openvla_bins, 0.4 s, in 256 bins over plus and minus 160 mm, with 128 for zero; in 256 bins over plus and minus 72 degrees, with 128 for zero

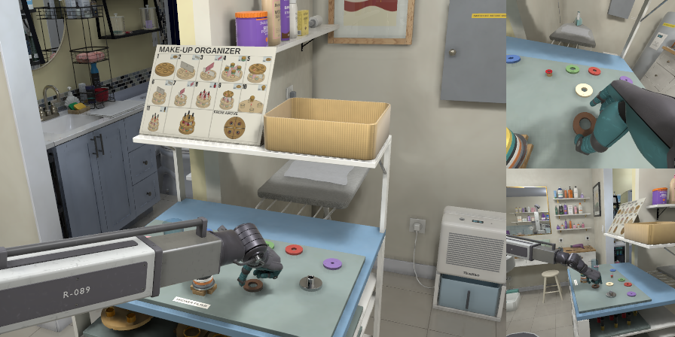R 1 279 1325, -28 76 59, 71 -25 66, 37, tips 15 9 122, 15 86 123, 6 36 86, -9 31 78, -18 32 70. Base. Camera 775, -4 -94 -35

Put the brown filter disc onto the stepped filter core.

127 137 131 128 128 128 102 128 128 128 128 128 128 128 128 128 128 128 128 128 128 128 128 128 128
